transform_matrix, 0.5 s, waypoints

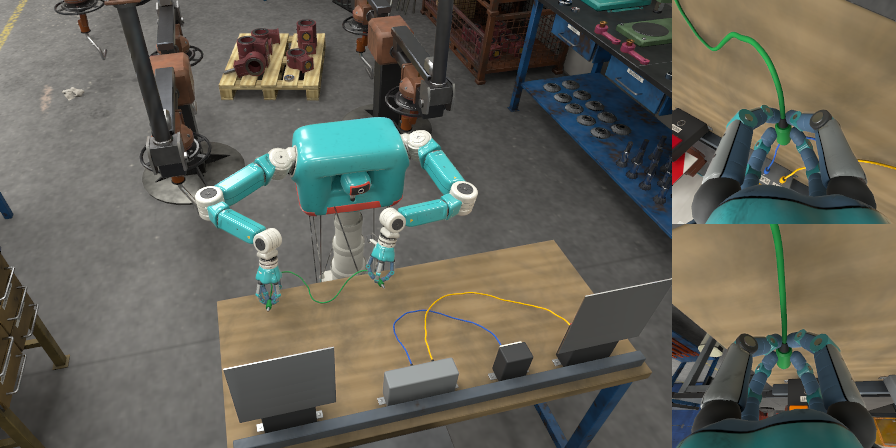R 534 -371 997, 34 -10 -94, 79 57 22, 16, tips 0 -11 123, 12 0 123, 0 19 122, -18 0 122. L 511 2 999, 33 -29 -90, -84 34 -42, 17, tips 0 11 123, 13 0 122, 0 -20 123, -18 0 122. Base. Camera 1663 -321 2374, -72 11 -69, 18 98 -2
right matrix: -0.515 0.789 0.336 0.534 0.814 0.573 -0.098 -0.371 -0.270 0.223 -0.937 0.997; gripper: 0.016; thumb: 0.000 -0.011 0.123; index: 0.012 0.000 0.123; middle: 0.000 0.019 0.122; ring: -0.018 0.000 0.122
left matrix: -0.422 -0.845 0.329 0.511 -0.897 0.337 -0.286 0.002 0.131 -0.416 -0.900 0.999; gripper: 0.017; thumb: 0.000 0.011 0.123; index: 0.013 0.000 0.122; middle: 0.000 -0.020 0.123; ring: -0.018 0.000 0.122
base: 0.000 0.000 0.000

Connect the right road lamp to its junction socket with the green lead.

right matrix: -0.703 0.651 0.286 0.545 0.653 0.750 -0.102 -0.359 -0.281 0.115 -0.953 0.966; gripper: 0.001; thumb: 0.000 -0.005 0.119; index: 0.002 0.000 0.117; middle: 0.000 0.009 0.118; ring: -0.008 0.000 0.118
left matrix: -0.646 -0.711 0.277 0.528 -0.759 0.562 -0.328 -0.032 0.078 -0.422 -0.903 0.967; gripper: 0.002; thumb: 0.000 0.004 0.119; index: 0.003 0.000 0.117; middle: 0.000 -0.009 0.118; ring: -0.008 0.000 0.118
base: -0.001 0.000 0.000
